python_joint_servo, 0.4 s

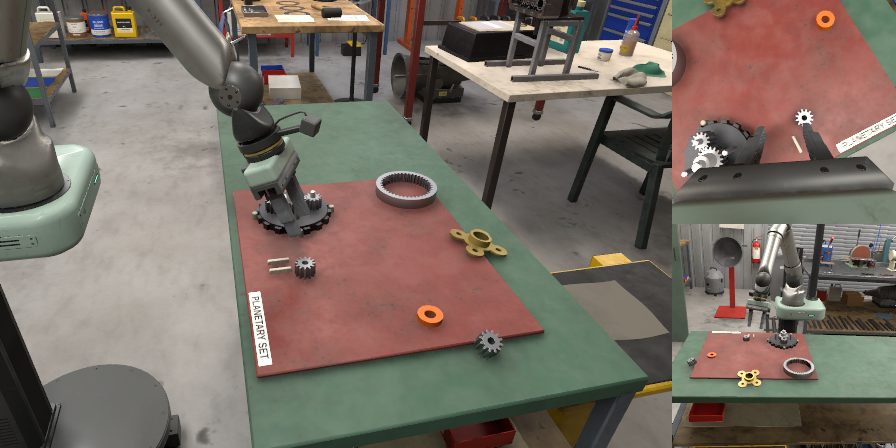R joints 40 24 14 117 -12 17 6, 516 -240 91, 37 -15 -92, -39 -92 -1, 52. Torso joints 536. Camera 401 -926 525, 21 82 -54, 97 -23 4
arm.servo_j([0.691, 0.423, 0.246, 2.039, -0.207, 0.291, 0.103])
arm.gripper.move(0.052)
torso.move(0.536)

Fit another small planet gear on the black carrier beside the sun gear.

arm.servo_j([0.727, 0.525, 0.228, 1.911, -0.199, 0.377, 0.073])
